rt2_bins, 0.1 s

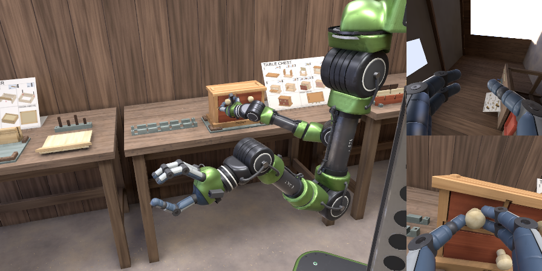R 679 -319 956, 64 -77 -1, -73 -61 30, 21, tips 0 -20 145, 12 19 146, -12 18 146. L 390 665 1114, 56 79 25, 15 21 -97, 40, tips 0 29 145, 12 -28 147, -12 -28 147. Base. Camera 28 1109 1489, 45 -79 -41, -88 -47 -5

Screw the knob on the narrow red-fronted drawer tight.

0 128 128 128 129 126 128 242 128 125 129 128 132 129 128 131 128 128 128 128 128 128 128 174 128 128 128 128 128 128 128 128 128 128 128 128
